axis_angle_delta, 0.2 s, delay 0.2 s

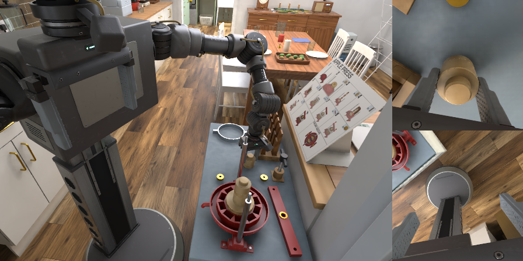R 341 -183 1316, 0 0 -100, 0 -100 0, 110. L 426 415 797, 0 0 -100, -68 -74 0, 48. Base. Camera 607 -345 1502, -42 68 -60, 85 53 1

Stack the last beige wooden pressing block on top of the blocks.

right position: 0.0 0.0 0.0
left position: 3.8 -3.8 6.5; rotation: -0.42 -0.89 0.16 0.1; gripper: 3.8
base: 0.0 0.0 0.0
